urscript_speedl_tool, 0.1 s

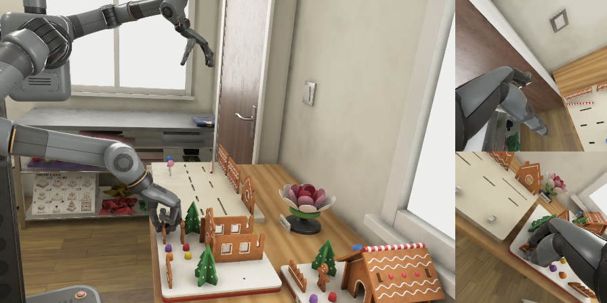R -134 476 849, 0 100 -1, 96 0 27, 3, tips 17 37 124, 24 57 124, 6 56 124, -14 43 56. L -115 84 1462, 0 100 0, -89 0 -47, 96, tips 17 13 122, 29 -106 123, 6 -107 125, -18 -107 121. Base. Camera 513, 2 29 96, 100 -8 0

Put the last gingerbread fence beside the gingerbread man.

speedl(in_tool([0.001, -0.001, -0.004, 0.00, 0.00, 0.00]), a=5) # right
rq_move(240) # right
set_thumb([-0.002, -0.013, 0.001]) # right
set_index([0.000, 0.014, -0.001]) # right
set_middle([0.000, 0.017, 0.000]) # right
set_ring([0.000, 0.000, 0.000]) # right
speedl(in_tool([0.000, 0.000, 0.000, 0.00, 0.00, 0.00]), a=5) # left
rq_move(0) # left
set_thumb([0.000, 0.000, 0.000]) # left
set_index([0.000, 0.000, 0.000]) # left
set_middle([0.000, 0.000, 0.000]) # left
set_ring([0.000, 0.000, 0.000]) # left
set_base([0.000, 0.000, 0.00])
